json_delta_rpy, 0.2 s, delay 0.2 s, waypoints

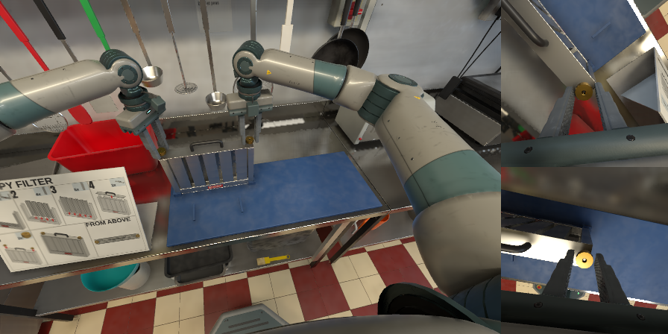R 649 -119 242, 0 0 -100, 4 -100 0, 36. L 653 180 242, -1 0 -100, -86 51 0, 36. Base. Head -12 49. Camera 134 -15 700, 64 -13 -76, -20 -98 0

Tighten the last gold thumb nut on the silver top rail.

{"right": {"position": {"x": 0.0, "y": -0.6, "z": 0.4}, "rotation": {"roll": 0.0, "pitch": 0.1, "yaw": 62.0}}, "left": {"position": {"x": -0.1, "y": -1.1, "z": 0.6}, "rotation": {"roll": 0.0, "pitch": 0.0, "yaw": 62.0}}, "base": {"forward": 0.2, "left": -0.2, "turn_left": 0.0}, "head": {"pan": 0.1, "tilt": 0.0}}
